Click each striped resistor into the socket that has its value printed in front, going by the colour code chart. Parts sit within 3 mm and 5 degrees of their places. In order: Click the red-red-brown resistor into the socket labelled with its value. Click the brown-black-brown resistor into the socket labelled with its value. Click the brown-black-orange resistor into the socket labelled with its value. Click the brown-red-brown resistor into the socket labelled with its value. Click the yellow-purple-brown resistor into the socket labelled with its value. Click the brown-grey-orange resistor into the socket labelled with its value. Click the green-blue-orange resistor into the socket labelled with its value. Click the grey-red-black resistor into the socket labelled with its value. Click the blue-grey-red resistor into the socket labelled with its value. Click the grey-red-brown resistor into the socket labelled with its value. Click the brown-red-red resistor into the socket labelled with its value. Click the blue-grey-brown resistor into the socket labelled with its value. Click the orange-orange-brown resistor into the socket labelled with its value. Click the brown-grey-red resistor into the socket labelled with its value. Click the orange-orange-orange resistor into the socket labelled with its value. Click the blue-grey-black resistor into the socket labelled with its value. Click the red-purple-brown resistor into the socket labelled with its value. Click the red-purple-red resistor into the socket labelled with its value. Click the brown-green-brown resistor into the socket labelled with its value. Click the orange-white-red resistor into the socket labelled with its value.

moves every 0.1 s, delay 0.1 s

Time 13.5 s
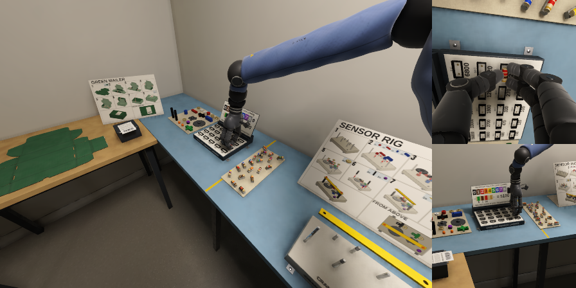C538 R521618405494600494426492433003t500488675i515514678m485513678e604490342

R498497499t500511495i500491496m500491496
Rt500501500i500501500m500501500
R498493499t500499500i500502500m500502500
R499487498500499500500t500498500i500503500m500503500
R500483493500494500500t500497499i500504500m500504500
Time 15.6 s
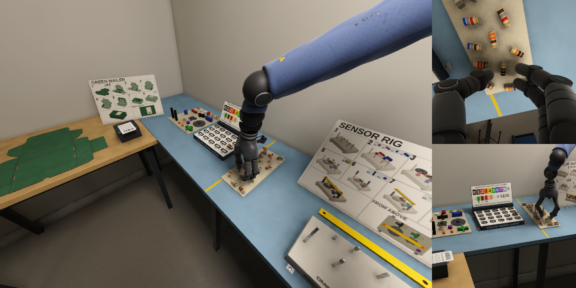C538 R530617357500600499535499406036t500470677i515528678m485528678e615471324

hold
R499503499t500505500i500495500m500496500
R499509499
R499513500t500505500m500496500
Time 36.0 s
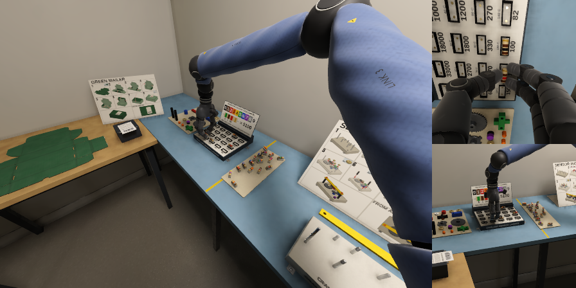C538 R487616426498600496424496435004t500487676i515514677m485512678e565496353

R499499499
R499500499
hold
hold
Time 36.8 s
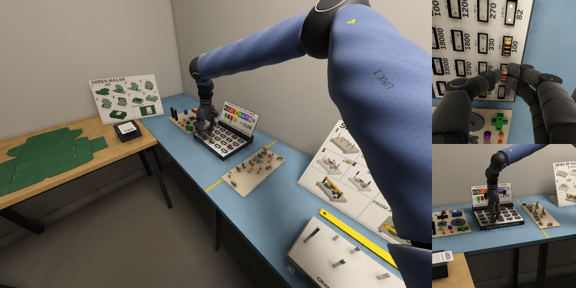C538 R487617426498600497428496431004t500487676i515514677m485512678e564496353

R499505500i500482492
R499506499
R499508499
R499513499
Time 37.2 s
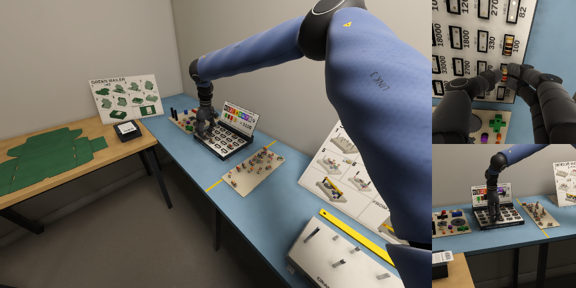C538 R487618427498600497429496430004t500487676i515514677m485512678e563497353

R499516499
R499519499
hold
R499517499
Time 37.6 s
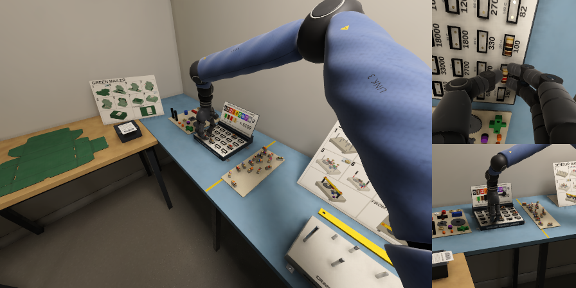C538 R487620428497600497429496430003t500487675i515514676m485512677e563499355

R499510499e494504502
R499503499
R499499499
R499495498
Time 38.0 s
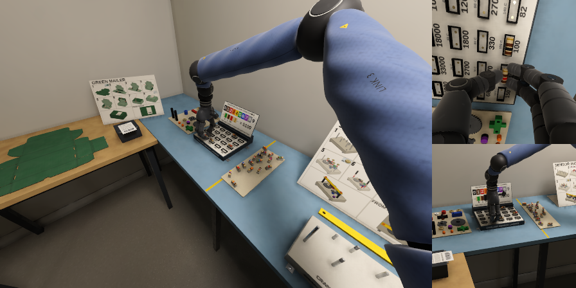C538 R487619427498600496429496430004t500487675i515514677m485513678e563497354

R499495498
hold
hold
R499497499t500511495i500491497m500491496
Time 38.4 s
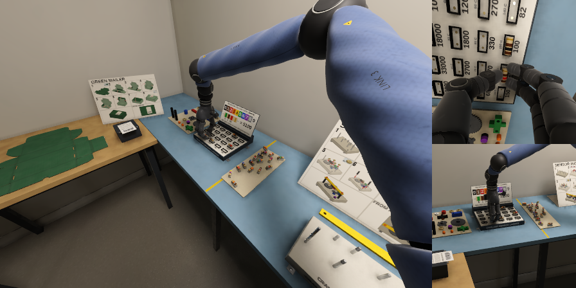C538 R487618427498600497429496430004t500487675i515514677m485513678e563497353

Rt500501500i500501500m500501500
R499493499t500499500i500502500m500502500
R499488498t500498500i500503500m500503500
R502484492t500497500i500503500m500503500
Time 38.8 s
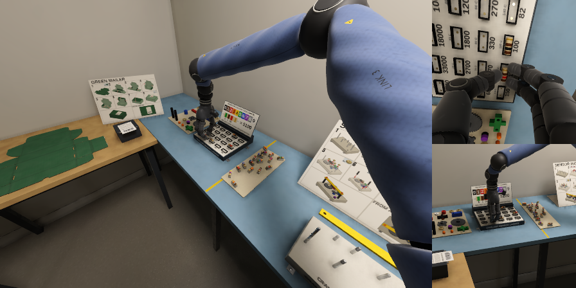C538 R487617427498600497429496430007t500486676i515516678m485514678e563496353

R507483483t500491500i500509500m500510500
R514488470500502500500t500487500i500511500m500513500
R519495458500506500500t500489500e538491492
R523499450500515499500t500493500e545495491
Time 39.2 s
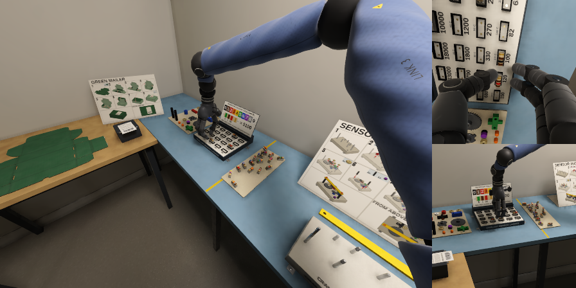C538 R491612418498600497427497431027t500475676i515525678m485525678e571491350

R524498446500522499500e548500491
R524499444500527499500e549504491
R524499444499529499500e546505490
R524500445499530499500e542505489
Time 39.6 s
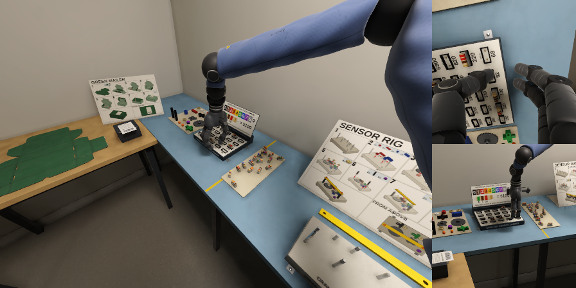C538 R502611395498600500409498459035t500471676i515528678m485529678e591489346

R524500445499530499500e539506489
R524501446499530499500e537505488
R522503450499529499500e532507490
R517508459498525499500
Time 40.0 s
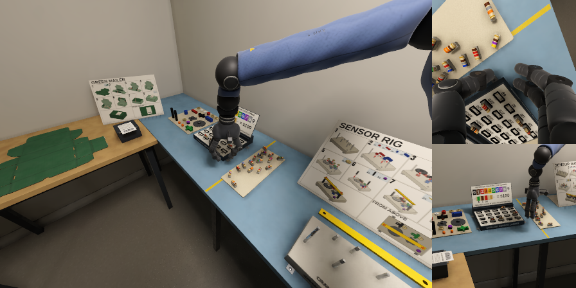C538 R513612371499600501400499506035t500471676i515528678m485529678e612491339

R513512469498519499500
R507513483499511499500
R501510493499505499500
hold
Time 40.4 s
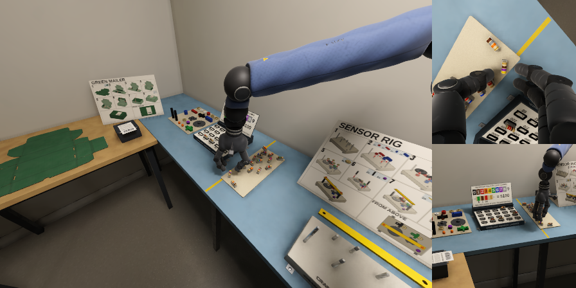C538 R517617362500600500403500525035t500471676i515528678m485529678e616495339

R499501499
R499499499
hold
Rt500503501i500497501m500496500
R499503499t500504501i500496501m500495500
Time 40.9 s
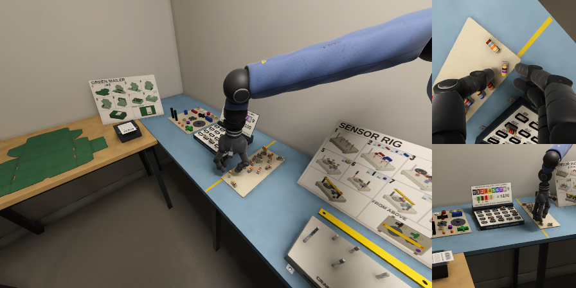C538 R517618362500600499403500526035t500471676i515528678m485529678e616495339

R498508499t500504500i500495500m500495500
R498512499t500506500i500494500m500495500
R498514499t500506500i500494500m500495500
R499511499t500505500i500494500m500495500
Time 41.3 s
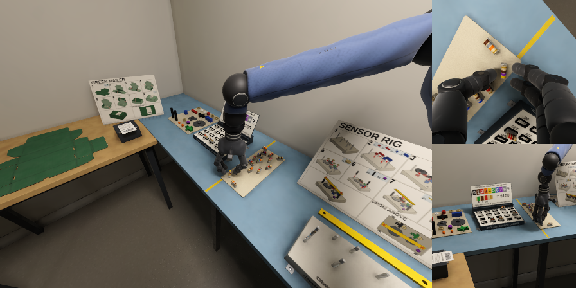C538 R516623362500600499403500526021t500478677i515521678m485522678e616499341

R499506499t500505500i500494500m500495500e500503501
Rt500505500i500494500m500495500
Rt500505500i500494500m500495500
R499499499t500505500i500494500m500495500
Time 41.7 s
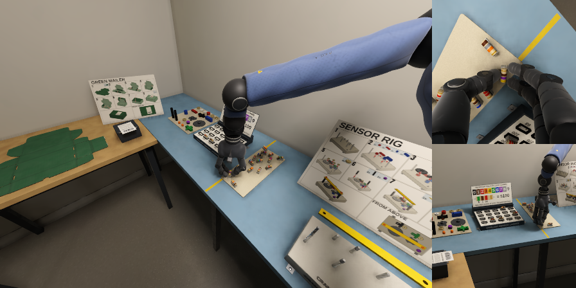C538 R516624362500600499403500526009t500484677i515514679m485516678e615499342

Rt500502500i500494500m500495500
Rt500505498i500496498m500497499
R499498499t500514494i500490495m500490496
R499494499t500522489i500484492m500484493
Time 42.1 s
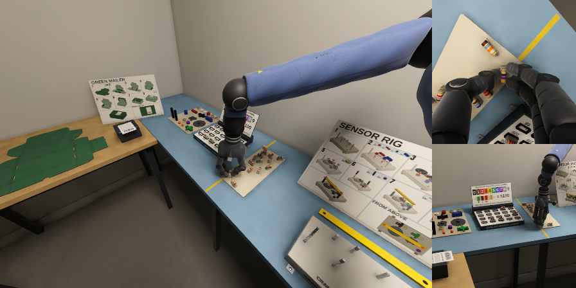C538 R516624362500600499403500526006t500484677i515512679m485514679e615499342

R499488500t500524487i500482491m500482491
R499480501500498500500t500524488i500481491m500482491
R497475505500495500500m500482492
R494475516500488500500t500523489i500480491
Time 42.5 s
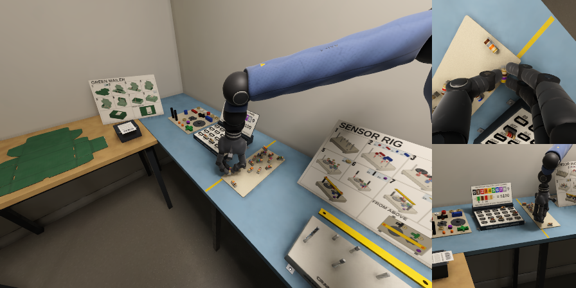C538 R516618362500600499403500524003t500487676i515512678m485513678e616496340

R490479529500480500500e487486499
R486488541500473501500e480490504
R483494549500469501500e475496509
R483498554500467501500e471499512
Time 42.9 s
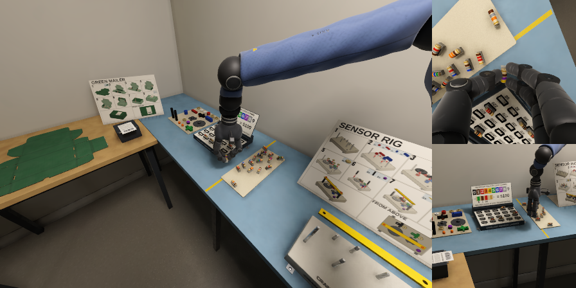C538 R511611379499600498401499486003t500486676i515512678m485513678e608490341

R483499554500467501500e468499512
R482499554501469502500e464499512
R482499554501472501500
R482499554501480501500
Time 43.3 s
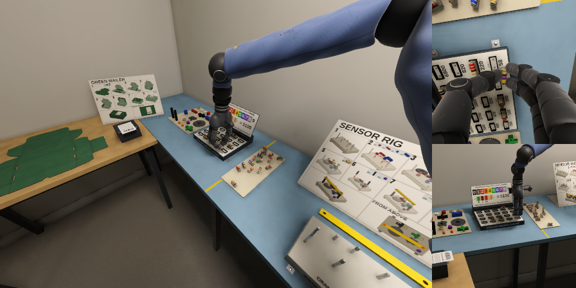C538 R505611399498600497415496448003t500486676i515512678m485513678e596490344

R482500554501488501500
R484500553e456509513
R484500550e455511512
R486504540502500499500
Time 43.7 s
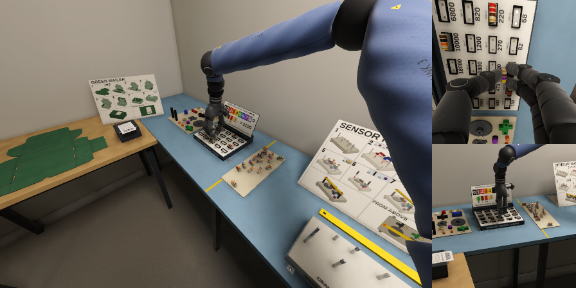C538 R498611422497600496424495435003t500486676i515512678m485513678e578492349

R490509529
R494510516
R498508505
R499505500
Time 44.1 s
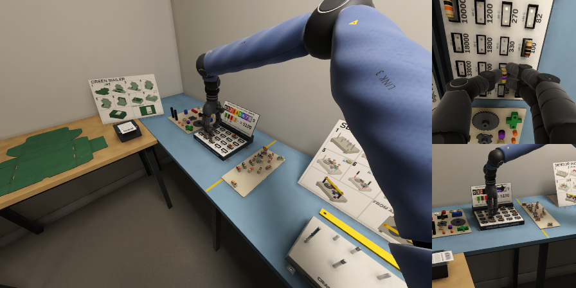C538 R495615433498600496425496434003t500486676i515512678m485513678e566497353

hold
hold
hold
R499500499500501501500
R500501500500502501500
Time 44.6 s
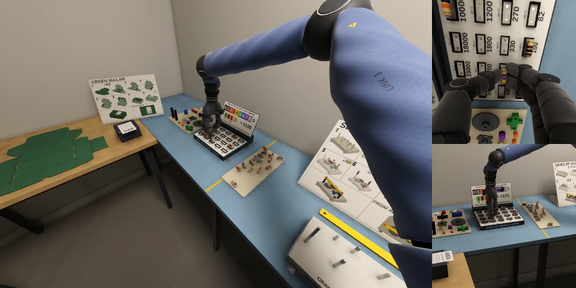C538 R495616433498600497424497435003t500486676i515512678m485513678e566498353

R500503501500502501500
R498504501
R498505500
R498505499
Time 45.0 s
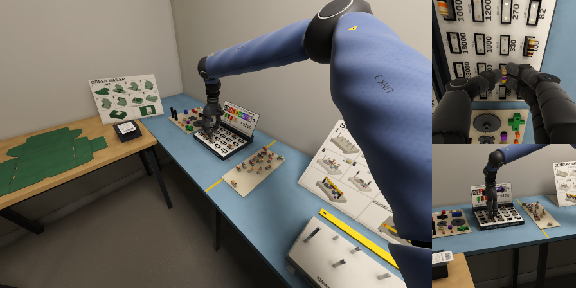C538 R495618434497600497423495436003t500486676i515512678m485513678e567500354

R499508499
R499513499
R499517499
R499519499
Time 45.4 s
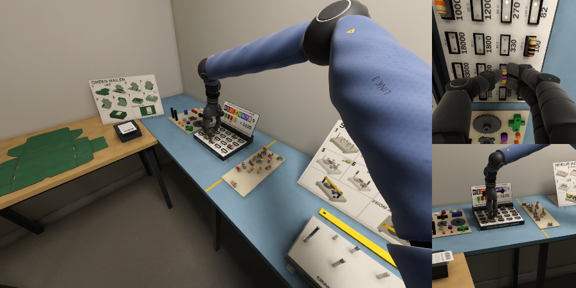C538 R495619435496600498423496436003t500487676i515512678m485513678e568501355

R498519499
R498517499
R498511499
R498504499
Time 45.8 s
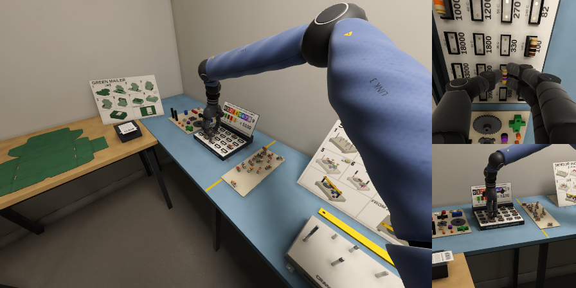C538 R495619435496600497423496437003t500487675i515512677m485514677e567502356

R498499498
R498496498
R498495498
hold
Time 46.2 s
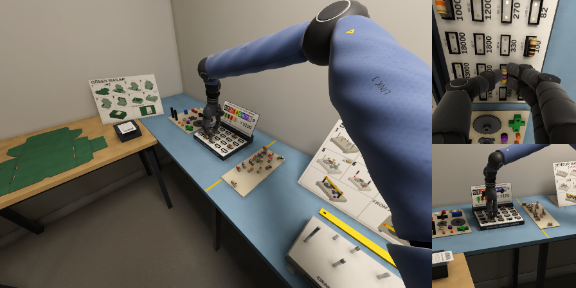C538 R495618434497600497423495436003t500487676i515512678m485513678e568500354

hold
R498497499t500512495i500490496m500491497
Rt500501500i500501500m500501500
R499493499t500499500i500502500m500502500
R499488498t500498500i500503500m500503500
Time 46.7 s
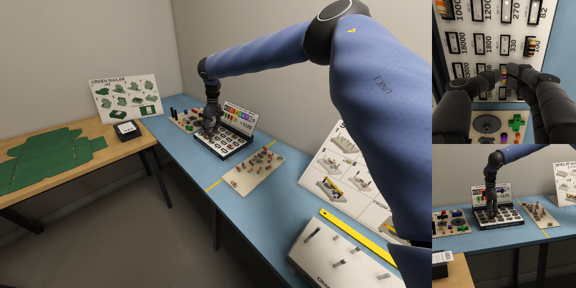C538 R495618434497600497423496436005t500485677i515513679m485514678e568500354

R501484491t500497499i500503499m500504499
R504483481t500492500i500509500m500508500e511486494
R509488467t500487500i500514500m500512500e525485491
R513495455t500489500
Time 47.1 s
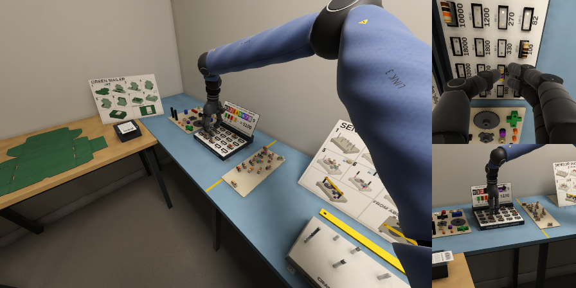C538 R496612430497600497423496436013t500482676i515517678m485518678e571495352

R516499447t500493500i500507500
R516499443
R516499441499501499500e539493487
R516499441499503499500e536493486
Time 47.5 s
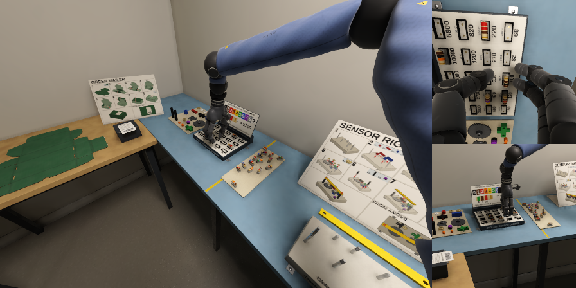C538 R502611409497600498423496436035t500471677i515528678m485528678e589491347

R516499441499504499500e535495486
R517500440499504499500e534497486
R517500441499504499500e531497486
R516499441499505499500e529498486
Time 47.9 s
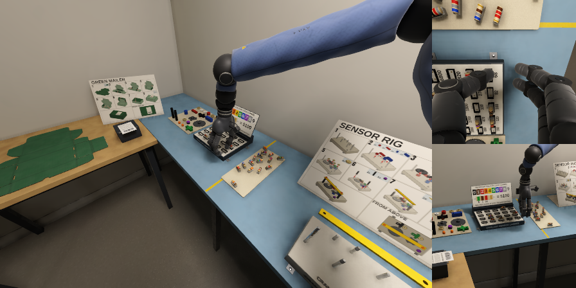C538 R511611381498600499419498441035t500470677i515528678m485528678e608487339

R516499442500505498500e526498487
R516500443499504498500e523498487
R513501451499504499500e519499489
R510503461499504499500
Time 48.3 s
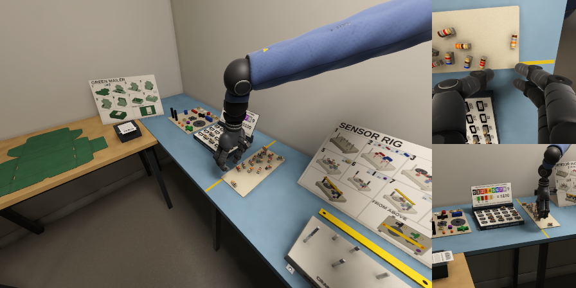C538 R518611358499600500416499446035t500470677i515528678m485528678e617485333

R506508475
R502512488
R500512496
R499510499
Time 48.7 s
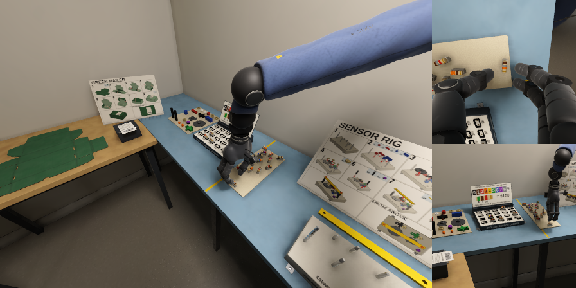C538 R520615349500600500414500449035t500470677i515528678m485528678e619486333

R499505499
hold
hold
hold
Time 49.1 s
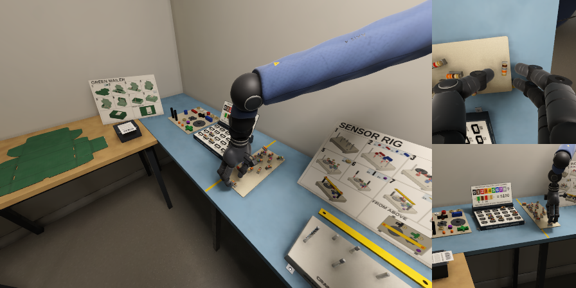C538 R520617349500600499414499449035t500470677i515528678m485528678e619488334

R499503499t500504500i500495500m500496500
R499508499t500505500m500495500
R499512499t500505500i500495500m500495500
R499512499t500505500i500494500m500495500e498507505
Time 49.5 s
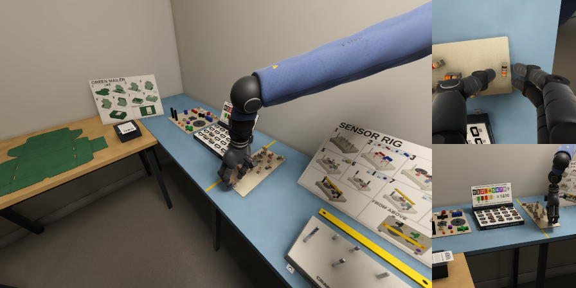C538 R520620349500600499414500449028t500474677i515525678m485525678e619490335

R499509499t500505500i500495500m500495500
R498505499t500505500i500494500m500495500
Rt500505500i500494500m500495500
R499500499t500505500i500494500m500495500
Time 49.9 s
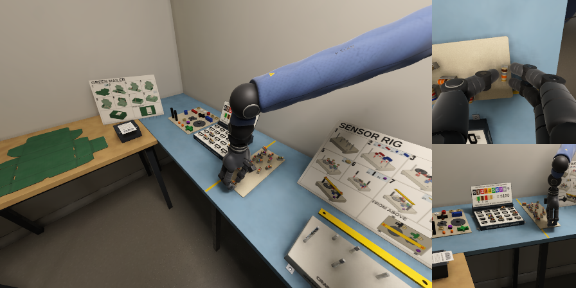C538 R520624349500600499414500449016t500480677i515518678m485519678e618492337

Rt500505500i500494500m500495500
Rt500505500i500494500m500495500
Rt500505500i500494500m500495500
R499498500t500504498i500496498m500497499
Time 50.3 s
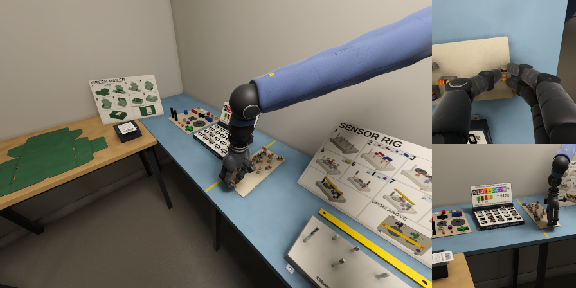C538 R520624349500600499414499449006t500485677i515513679m485514678e618492337

R499494500t500513494i500490495m500490496
R499488501t500521489i500483491m500484492
R499480507500500499500t500523488i500482491m500482491
R499475517500499499500i500481492m500482492
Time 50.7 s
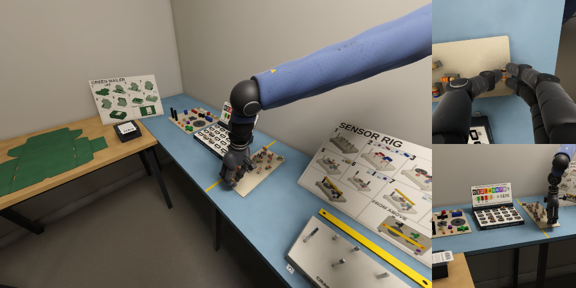C538 R520621349500600499414500449003t500486676i515512678m485513678e618491336

R498475532501497499500e496487494
R499480545501496499500e491490498
R499488554501495498500i500481491e486496505
R498495558501495498500e483502510
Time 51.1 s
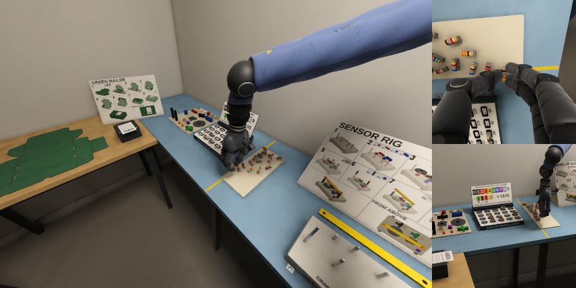C538 R520612365501600500417501445003t500487676i515511678m485512678e616485334

R498499560502495498500e480504512
R499499560502495499500e478504512
R500499559502495499500e477504512
R499499560502496498500e474506514
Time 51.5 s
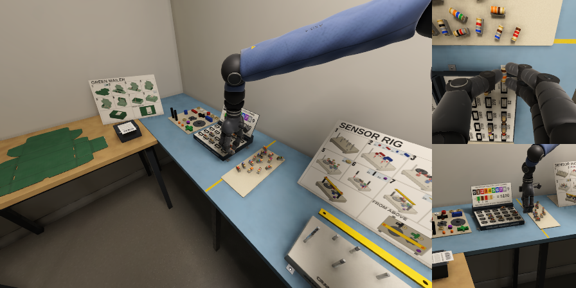C538 R520611390503600500421503439003t500487676i515511678m485512678e608486338

R499500559502497498500e472508515
R498500560502497499500e470509515
R499500560e469511515
R499499558
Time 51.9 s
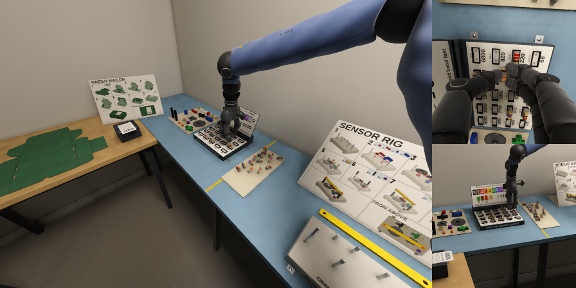C538 R521611419504600501424504435003t500487676i515511678m485512678e592489345

R499499550
R499500539
R499504524
R499508510
